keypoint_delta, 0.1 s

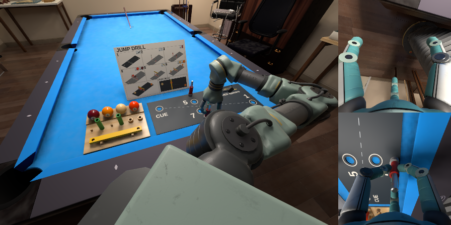R 199 490 467, 1 100 1, -20 2 -98, 16, tips 0 -16 146, 14 8 146, -14 8 146. L -443 331 -102, 0 100 0, 50 0 87, 142, tips 0 82 147, 71 -41 147, -71 -41 147. Base. Head -60 47. Camera 556, 0 73 68, 100 0 0

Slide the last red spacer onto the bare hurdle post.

R500502500496500486503499515t500508496i492495496m510495495 L500500500500499501500499501 B500500500
